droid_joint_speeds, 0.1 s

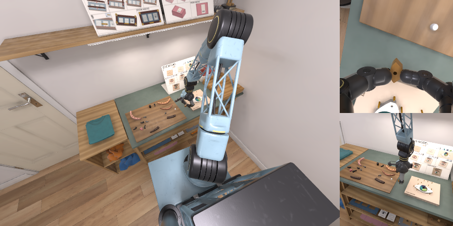R joints 32 41 12 114 -18 26 -33, 610 -221 76, 0 1 -100, 90 44 0, 12, tips 0 -19 158, 30 106 172, 0 16 160, -30 100 175. Torso joints 522. Camera 9 177 904, 55 -21 -81, -36 -93 0

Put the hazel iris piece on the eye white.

[0.57, 0.24, 0.46, -0.39, -0.52, 0.32, -1.53, 1.00, 0.000, 0.000, 0.000, 0.000, 0.000, 0.000, 0.000, 0.000, 0.000, 0.000, 0.000, 0.000, 0.000]
